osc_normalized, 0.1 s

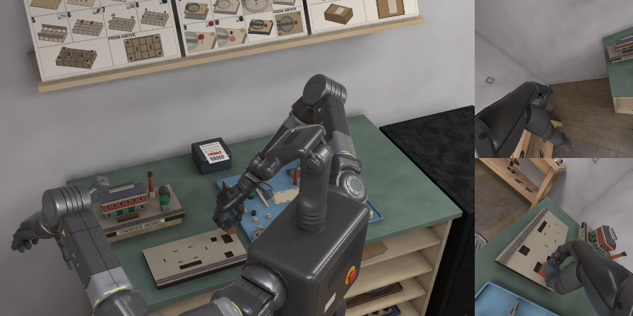R 388 -263 76, 2 0 -100, 56 83 1, 23, tips 15 27 124, 23 66 125, 6 65 126, -10 41 57, -20 38 54. L 382 396 501, 0 0 -100, -100 0 0, 96, tips 15 12 123, 21 -106 124, 4 -106 125, -13 -107 122, -28 -104 102. Base. Camera -453 952 1454, 45 -66 -60, -82 -57 1

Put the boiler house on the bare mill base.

[0.001, 0.017, -0.035, -0.001, -0.002, 0.038, 0.82, 0.000, 0.000, 0.000, 0.000, 0.000, 0.000, 0.000, 0.000, 0.000, 0.000, 0.000, 0.000, 0.000, 0.000, 0.000, 0.000, 0.000, 0.000, 0.000, 0.000, 0.000, -1.00, 0.000, 0.000, 0.000, 0.000, 0.000, 0.000, 0.000, 0.000, 0.000, 0.000, 0.000, 0.000, 0.000, 0.000, 0.000, 0.000, 0.000, 0.000]
